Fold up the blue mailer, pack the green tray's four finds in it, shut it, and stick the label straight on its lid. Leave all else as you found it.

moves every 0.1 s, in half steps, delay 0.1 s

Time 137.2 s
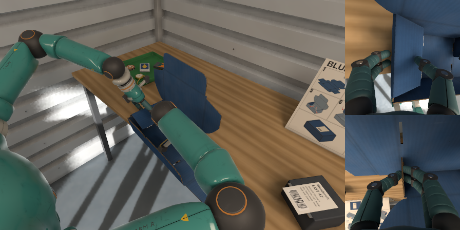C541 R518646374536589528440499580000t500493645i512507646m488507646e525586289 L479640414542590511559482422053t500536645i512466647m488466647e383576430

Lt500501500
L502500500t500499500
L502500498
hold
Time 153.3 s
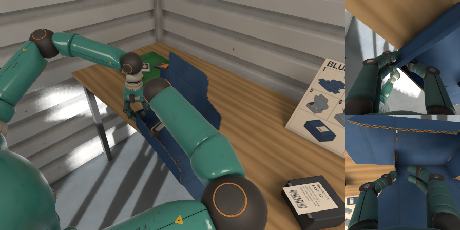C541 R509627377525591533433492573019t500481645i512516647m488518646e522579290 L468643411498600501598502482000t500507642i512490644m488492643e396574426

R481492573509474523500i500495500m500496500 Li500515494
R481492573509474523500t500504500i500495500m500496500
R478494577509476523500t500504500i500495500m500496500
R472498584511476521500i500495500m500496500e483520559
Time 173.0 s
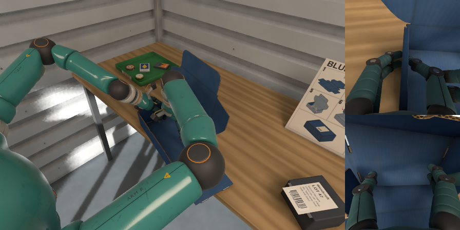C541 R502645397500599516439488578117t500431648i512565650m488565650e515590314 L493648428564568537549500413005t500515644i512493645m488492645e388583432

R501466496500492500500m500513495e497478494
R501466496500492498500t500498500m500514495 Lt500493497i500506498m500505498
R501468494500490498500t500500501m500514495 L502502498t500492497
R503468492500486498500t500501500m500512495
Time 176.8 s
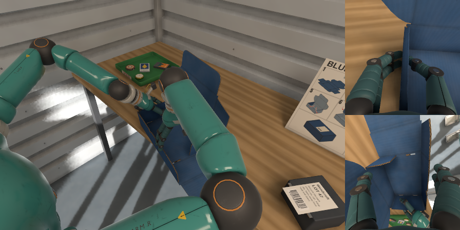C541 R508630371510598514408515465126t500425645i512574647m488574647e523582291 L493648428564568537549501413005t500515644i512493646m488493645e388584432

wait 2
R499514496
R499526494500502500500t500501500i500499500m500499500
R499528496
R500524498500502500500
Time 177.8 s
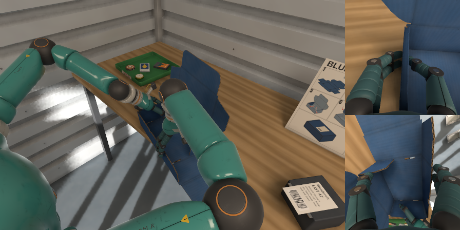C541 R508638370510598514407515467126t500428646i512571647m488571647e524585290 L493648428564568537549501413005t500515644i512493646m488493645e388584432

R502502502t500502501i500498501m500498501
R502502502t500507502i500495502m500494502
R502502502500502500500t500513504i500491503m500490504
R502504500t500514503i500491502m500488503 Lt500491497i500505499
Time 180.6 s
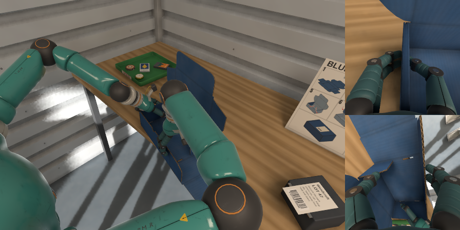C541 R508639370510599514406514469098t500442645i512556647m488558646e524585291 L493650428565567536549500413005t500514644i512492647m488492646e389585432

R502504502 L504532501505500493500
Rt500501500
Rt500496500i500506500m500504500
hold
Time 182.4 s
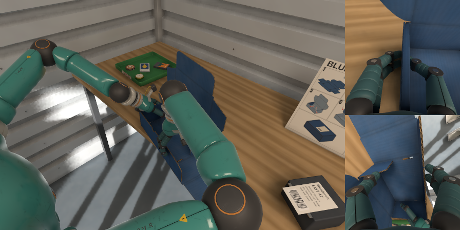C541 R508639370510599514406514469088t500449646i512552648m488555647e524585291 L493650428565567536549500413005t500514644i512492646m488492646e389585432

Rt500502500i500497500m500493500 Lt500496498i500505498m500504498
Rt500498499i500499499m500494500 Lt500501500i500499500m500499500
R506504503t500495499i500501499m500496500 Lt500502500i500498500m500498500
Rt500494499i500502499m500498500 Lt500503500i500497500m500497500
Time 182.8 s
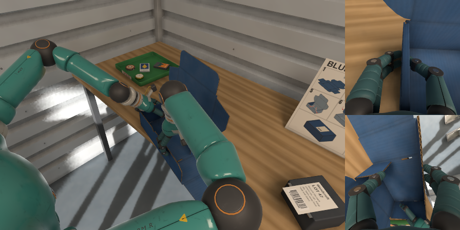C541 R508639370509599514406513469082t500453646i512550647m488554647e524585291 L493650427565567536549500413007t500515644i512491647m488491646e389585432

Rt500494500i500503500 Lt500504500i500497500m500497500
Rt500499500i500499500m500495500 Lt500502500
R504504503500500500500 Lt500499500
Ri500498500m500496500 L503530506t500497500
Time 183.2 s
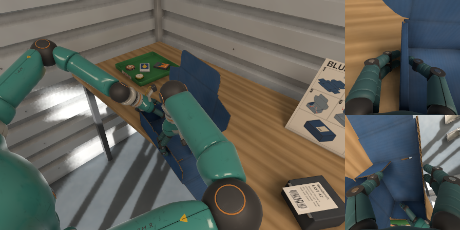C541 R508639370510599514406514469086t500449646i512552647m488553647e524585291 L493650427565568535548499412013t500518644i512487647m488487646e389585432

Rt500499500 Lt500498501i500495500m500496500
R504506501 Lt500501501
Ri500501500 Lt500502501m500496500
Lt500502501
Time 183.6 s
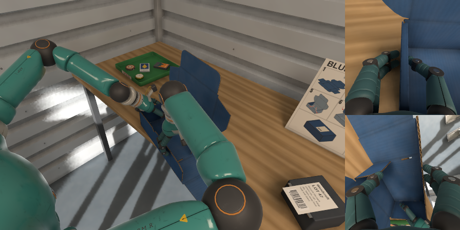C541 R508639370510598514406514469086t500449646i512550647m488553646e524585291 L493650427565568535548499412015t500516645i512484647m488484646e389585432

hold
hold
R504502503t500499500m500497500 L502520504505498495500
R502498502t500493502i500507501m500504502 L504508503504496498500
R502494502t500482501i500515501m500512502 L506498503504496498500
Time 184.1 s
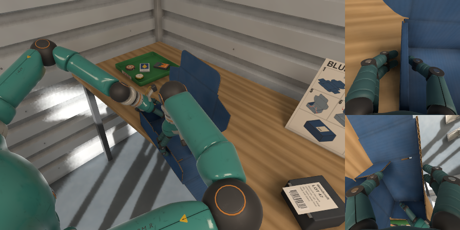C541 R508639370510598514406514469087t500448646i512551647m488553646e524585291 L493650427564569535549499413018t500518645i512483647m488483646e389584432

R500490500t500479500i500517501m500515501 L508492503504498498500
R498490498t500485499i500516499m500517499 L513492506
R498492498m500511498 L515496508
R500494502t500496499m500505499 L515500510
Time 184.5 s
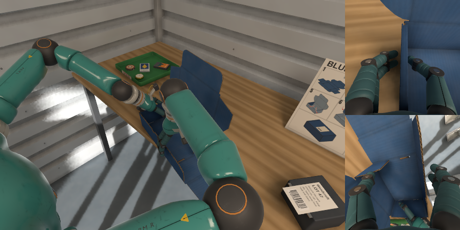C541 R508637370510599514406514469124t500428646i512569648m488569648e524584290 L495649428563569536550500413018t500518645i512482647m488483646e391584431

R502496504500498500500t500498499 L515498508
R504498503500496500500 L509498505
R506498503
R506498503500498500500
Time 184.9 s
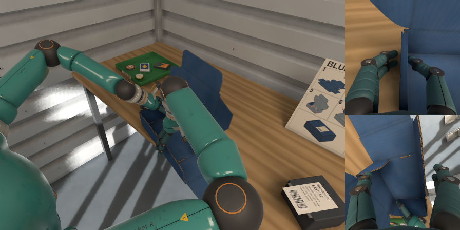C541 R508636370509599514406514467126t500425645i512574647m488574647e524584291 L498649429563568537550500413018t500518645i512482647m488483646e393585431

R504498503500496500500
R504500501
R506500501500498500500
R506498503500498500500
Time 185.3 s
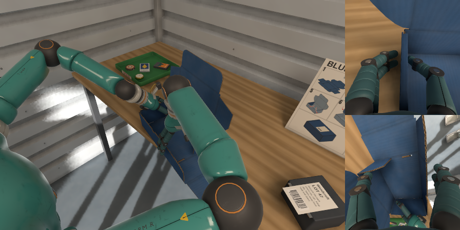C541 R510636371509599514407513465126t500425645i512574647m488574647e524584291 L498649430564568537550500413018t500518645i512482647m488483646e392585431

R506498503500496500500
R504498503
R504500503500498502500
R502508504
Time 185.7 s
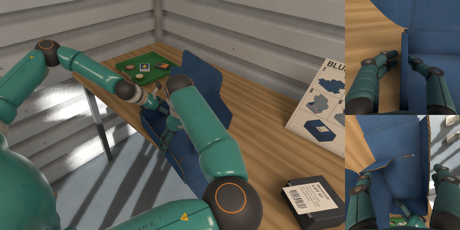C541 R511635371508599514408513463126t500425645i512574647m488574647e524585291 L498649430564568537550500413018t500518645i512482647m488483646e392585431

R502516502
R502518500
R502516500500500498500t500501501
R500510500t500505502i500497501m500497501
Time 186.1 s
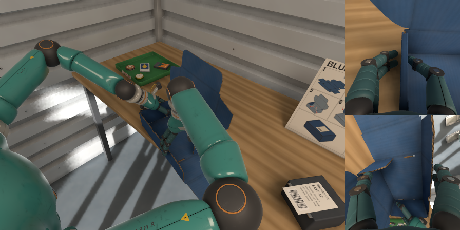C541 R511638372508599514408513463126t500425645i512574647m488574647e524586291 L498649430564568537550500413018t500518645i512482647m488483646e392585431

R500506500t500509503i500494502m500494502
R500506500498502502500t500512504i500492503m500492503
hold
R500508500t500510503i500496501m500493502
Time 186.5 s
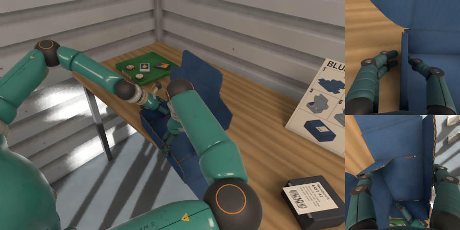C541 R511638372509599514408514464124t500428647i512568649m488570648e524586291 L497649430564568537550500413018t500518645i512482647m488483646e392585431

hold
R500510500
Rt500507502i500499500
Ri500499500
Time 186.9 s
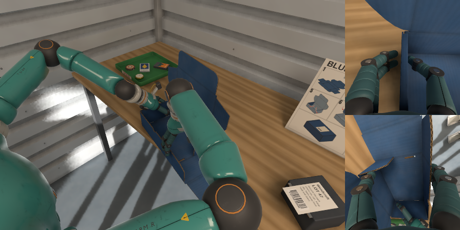C541 R511638372510598515408514464118t500431648i512565650m488567649e524586291 L497649430564568537550500413018t500518645i512482647m488483646e392585431

R500510500t500507501m500496501
Rt500508501i500498500
hold
Rt500508501i500498500m500495500
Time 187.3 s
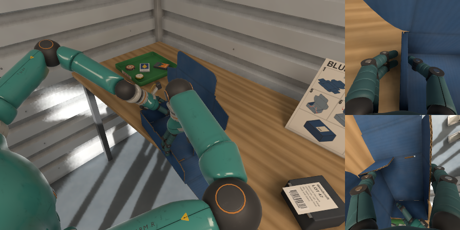C541 R511639372510598515408514464115t500433648i512564650m488566649e524586291 L497649430564568537550500413018t500518645i512482647m488483646e393585431

Ri500498500
Rt500507501i500497500m500495500
Rt500508501m500495500 L502500500
R500508498499502504500t500509501i500497500
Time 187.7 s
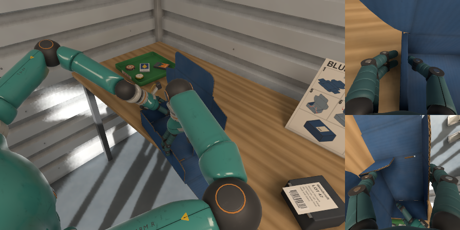C541 R511639372510598515408514464112t500434647i512562649m488564648e524586291 L497649430564568537550500413018t500518645i512482647m488483646e393585431

Rm500494501
Rt500508501i500498499m500495500
R502508500t500505500i500500499m500497500
Rt500503500i500501499m500499500
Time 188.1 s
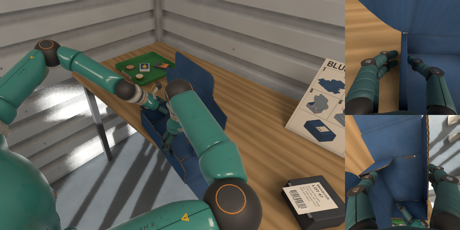C541 R511639372510598515408515464108t500436647i512560649m488563648e524586291 L498649429564568537550500413018t500518645i512482647m488483646e393585431

Ri500502499m500499500 L500502500
Rt500502500 L502504498507498505500e515490492
Rt500501500m500499500 L501506496515496508500
Ri500501499 L503508496513498504500
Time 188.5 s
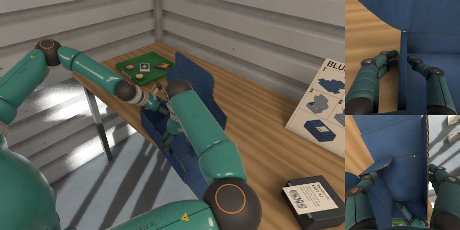C541 R511639372510598515408514464109t500436646i512562648m488563647e524586291 L498649429561568541551506414018t500518645i512482647m488483646e395583429

Rt500501500i500501499 L502512498506500501500
Rt500501500m500499499 L500514500504500498500
L500518500503500496500
Ri500501500 L498522500503500496500
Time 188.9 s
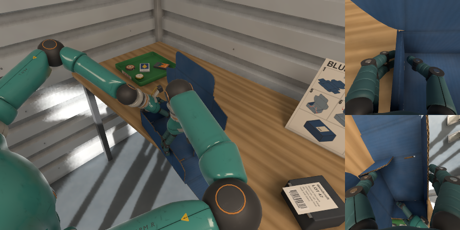C541 R511639372509598515408514465111t500435645i512562647m488563647e524586291 L498650428561566543551509414018t500518645i512482647m488483646e397584429

L497524504503500494500
Rm500500501 L497522506
Li500501499
Rt500501501i500502500m500502501 L497520506
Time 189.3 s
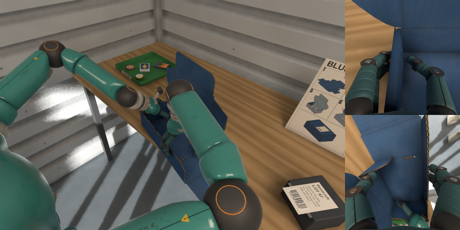C541 R511639372509598515408514465112t500435645i512563647m488564647e524586291 L498651428561565545552510415019t500518645i512481647m488483646e398585429

Rt500499501m500502500 Li500502499
Ri500502500
Rt500498500 Li500503499
Ri500501500 Li500504499m500501500
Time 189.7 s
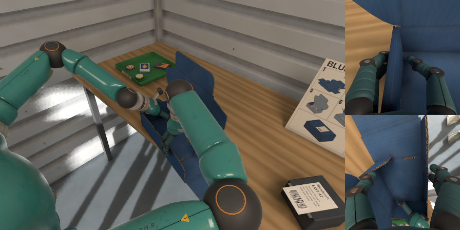C541 R511639372509599515408514465116t500433646i512566647m488566647e524586291 L498652428561565545552510415020t500518645i512481647m488482647e398585429

hold
Li500505499m500502500
hold
Li500506499
L498510502t500504500i500501499m500498500
L498502502m500497500
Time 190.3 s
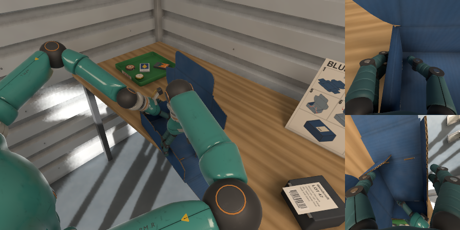C541 R511639372509599514407514465117t500432645i512566647m488566647e524586291 L498652428561565545552510415020t500518645i512481647m488482647e398585429

L498492500498504498500t500507500i500497499m500493500
L498482498494502503500i500497499
Rt500501501 L496474499489502509500m500496500
Rt500502501 L492474499484500518500i500498500m500499500
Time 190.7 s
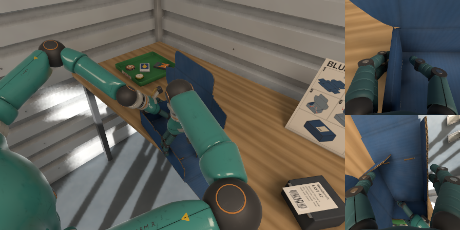C541 R511639372509599514407514465118t500431645i512566647m488566647e524586291 L497649428560568543552509415031t500525646i512478646m488476647e396582429

L490472499481500523500e498464488
L490472499479498525500
L488470500477498527500
Rt500503501 L486466498477498529500
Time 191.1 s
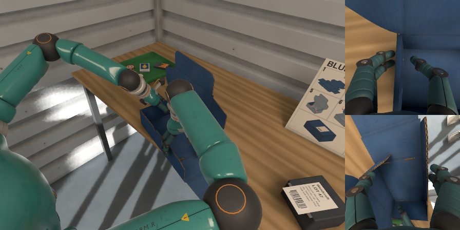C541 R511639372509599514407514465118t500431645i512566647m488566647e524586291 L495643428546582533551506414033t500526646i512476646m488475647e397576426

L484462498477500527500
R500506500 L482464498477500527500
L482464500479498527500
L482468502483498522500
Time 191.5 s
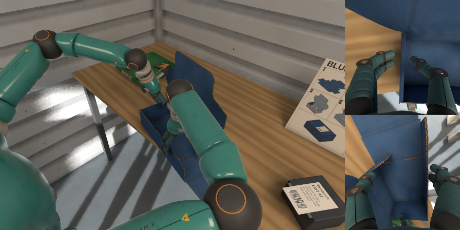C541 R511639372509599514407514465118t500432645i512566647m488566647e524586291 L491636427530593520551502414033t500526646i512476646m488475647e399574425

Rt500504501 L483478506486500516500
L486494514493500509500
L490504515
hold
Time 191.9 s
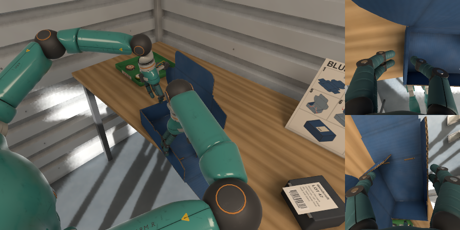C541 R511639372509598515408514465117t500432645i512566647m488566647e524586291 L487632429518598510551500414033t500526646i512476646m488475647e400574424

hold
Rt500504500
hold
L500504502
L499508506
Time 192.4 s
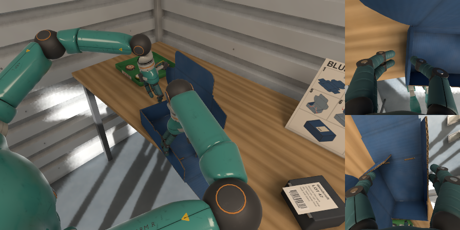C541 R511639372509599515408514464117t500432645i512566647m488566647e524586291 L486632430518598511551500414033t500526646i512476646m488475647e400574424

L499514506
Rt500505502 L499516504
L500514502
L500508500
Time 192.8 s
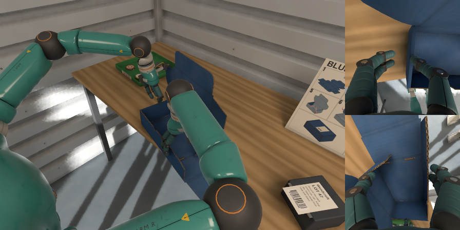C541 R511639372509599515408514464117t500432645i512566647m488566647e524586291 L486634430518598511551500414033t500525645i512476646m488475647e400575425

hold
L498508502
hold
L500510502
L500516502t500501501
L498522502
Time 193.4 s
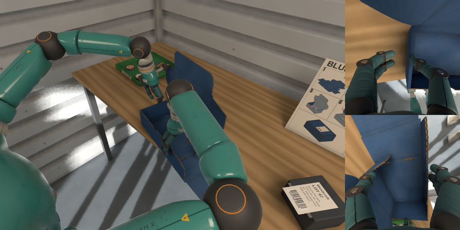C541 R511639372509598515408514464116t500433645i512566647m488566647e524586291 L486635430519598510551499414032t500524645i512476646m488475647e400576425

L499528504e502502500
L497534504
L497538506t500504502
L497540506
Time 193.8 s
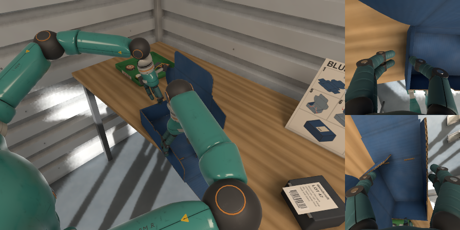C541 R511639371509599515408514464116t500433646i512566647m488566647e524586291 L487635430521597510551498414030t500523644i512476646m488475647e399575425

L495540507t500506503
Rt500503501
Lt500507504
Lt500507504
Lt500508504
Lt500508504
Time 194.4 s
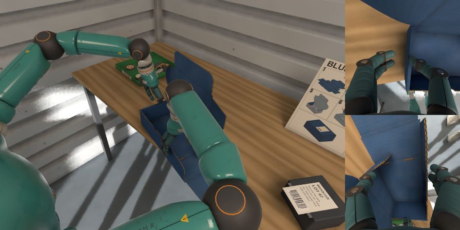C541 R511639371509599515408514464116t500433646i512566647m488566647e524586291 L487636430521597510551497414031t500524644i512476646m488475647e399575425

Lt500508504
Lt500508504
R502502504 L497528506
R500494502t500502501 L504486501t500499500
R496484501t500508500i500493500m500493500 L505468493t500491497m500502499
